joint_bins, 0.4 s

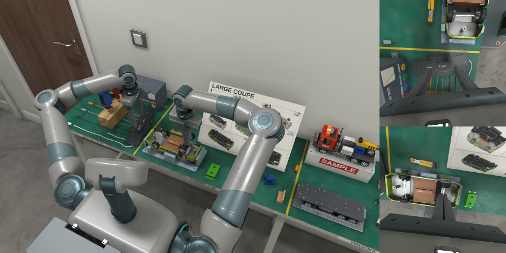R joints 118 11 -101 99 -64 81 -96, 522 45 907, 0 0 -100, 0 -100 0, 1. L joints 107 55 -94 104 102 -98 -30, 577 345 883, 0 0 -100, -98 -19 0, 74. Torso joints 499. Base. Camera -214 -372 1880, 61 33 -72, 44 -90 -4

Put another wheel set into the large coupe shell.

123 128 125 132 121 123 132 1 128 128 128 128 128 128 128 147 128 128 128 128
